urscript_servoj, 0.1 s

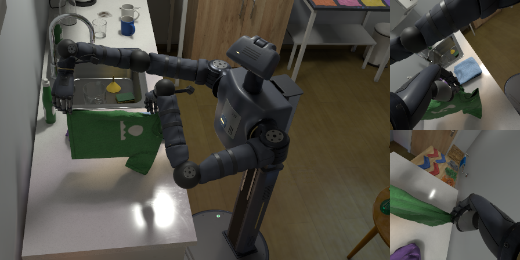R joints 94 26 -58 39 95 -92 -51, 687 -230 301, 0 0 -100, 41 91 0, 0, tips 16 47 121, 21 60 126, 4 56 125, -12 51 122, -27 53 110. L joints 81 2 -59 102 88 -85 -2, 358 -146 271, 1 0 -100, 16 99 0, 0, tips 17 -46 122, 22 -59 126, 5 -55 125, -12 -50 122, -28 -52 109. Torso joints 754. Base. Camera 917 1126 1434, -37 -65 -66, -91 41 11
servoj([1.6455, 0.4582, -1.0051, 0.6829, 1.6580, -1.5996, -0.8815]) # right
rq_move(255) # right
set_thumb([0.016, 0.047, 0.121]) # right
set_index([0.021, 0.060, 0.126]) # right
set_middle([0.004, 0.056, 0.125]) # right
set_ring([-0.012, 0.051, 0.122]) # right
set_little([-0.027, 0.053, 0.110]) # right
servoj([1.4124, 0.0328, -1.0235, 1.7820, 1.5318, -1.4871, -0.0370]) # left
rq_move(255) # left
set_thumb([0.017, -0.046, 0.122]) # left
set_index([0.022, -0.059, 0.126]) # left
set_middle([0.005, -0.055, 0.125]) # left
set_ring([-0.012, -0.050, 0.122]) # left
set_little([-0.028, -0.052, 0.109]) # left
set_torso([0.754])
set_base([0.000, 0.000, 0.0000])

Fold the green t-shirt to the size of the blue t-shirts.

servoj([1.6737, 0.4848, -0.9964, 0.6692, 1.6616, -1.6447, -0.8995]) # right
set_thumb([0.021, 0.081, 0.099]) # right
set_index([0.020, 0.033, 0.114]) # right
set_middle([0.005, 0.045, 0.120]) # right
servoj([1.4711, -0.0273, -1.0375, 1.7271, 1.5442, -1.4692, -0.0091]) # left
set_thumb([0.022, -0.081, 0.099]) # left
set_index([0.019, -0.032, 0.114]) # left
set_middle([0.004, -0.044, 0.120]) # left
set_ring([-0.012, -0.051, 0.122]) # left
set_torso([0.759])
set_base([0.000, 0.000, -0.0005])
